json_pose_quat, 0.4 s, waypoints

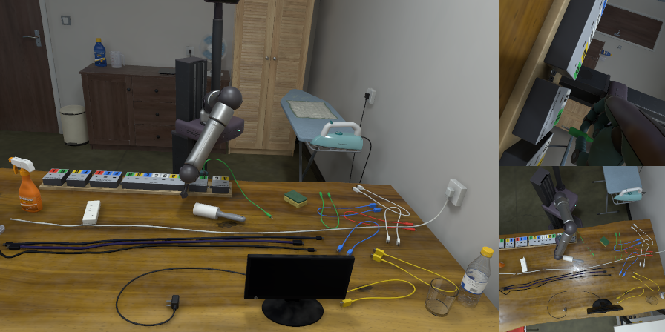R 201 -228 853, 13 92 -37, -99 14 0, 0, tips 18 35 106, 19 56 108, 6 45 63, -10 42 56, -22 42 51. Base. Camera 1215 -1425 1647, -49 76 -43, 82 57 7
{"arm": {"position": [0.201, -0.228, 0.853], "rotation": [0.422, -0.544, 0.625, 0.368], "gripper": 0.000, "thumb": [0.018, 0.035, 0.106], "index": [0.019, 0.056, 0.108], "middle": [0.006, 0.045, 0.063], "ring": [-0.010, 0.042, 0.056], "little": [-0.022, 0.042, 0.051]}, "base": [0.000, 0.000, 0.000]}

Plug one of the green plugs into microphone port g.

{"arm": {"position": [0.201, -0.224, 0.838], "rotation": [0.394, -0.562, 0.643, 0.340], "thumb": [0.019, 0.045, 0.101], "index": [0.021, 0.046, 0.102], "middle": [0.006, 0.044, 0.063], "ring": [-0.010, 0.043, 0.056], "little": [-0.021, 0.042, 0.051]}}
